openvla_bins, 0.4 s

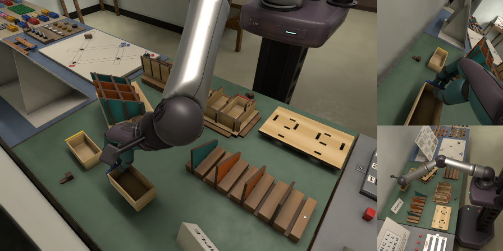R -154 87 529, -23 74 63, -71 -57 41, 4, tips 15 38 125, 24 57 125, 6 57 125, -10 42 56, -22 41 51. Base. Camera 1277, -2 -72 -69

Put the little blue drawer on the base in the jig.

177 63 158 114 193 178 0 128 128 128 128 128 128 128 128 128 128 128 128 128 128 128 128 128 128
